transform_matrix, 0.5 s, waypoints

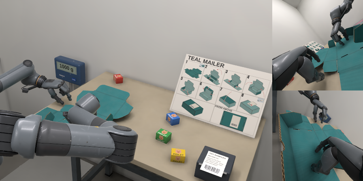R 556 -77 19, 1 1 -100, 77 64 1, 25, tips 17 18 123, 26 74 125, 6 44 74, -13 41 66. L 676 138 43, 19 -56 -81, -28 76 -59, 24, tips 17 -18 124, 26 -74 125, 6 -44 75, -13 -40 67. Base. Camera -274 -765 801, 78 41 -48, 49 -87 5
right matrix: -0.641 0.768 0.009 0.556 0.768 0.641 0.008 -0.077 0.000 0.012 -1.000 0.019; gripper: 0.025; thumb: 0.017 0.018 0.123; index: 0.026 0.074 0.125; middle: 0.006 0.044 0.074; ring: -0.013 0.041 0.066
left matrix: -0.941 -0.280 0.192 0.676 -0.339 0.756 -0.560 0.138 0.012 -0.592 -0.806 0.043; gripper: 0.024; thumb: 0.017 -0.018 0.124; index: 0.026 -0.074 0.125; middle: 0.006 -0.044 0.075; ring: -0.013 -0.040 0.067
base: 0.000 0.000 0.000

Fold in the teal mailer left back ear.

right matrix: -0.637 0.771 -0.005 0.556 0.771 0.637 -0.005 -0.079 -0.001 -0.008 -1.000 0.001; gripper: 0.024; thumb: 0.018 0.022 0.123; index: 0.027 0.081 0.126
left matrix: -0.949 -0.266 0.173 0.669 -0.316 0.771 -0.552 0.101 0.014 -0.579 -0.816 0.048
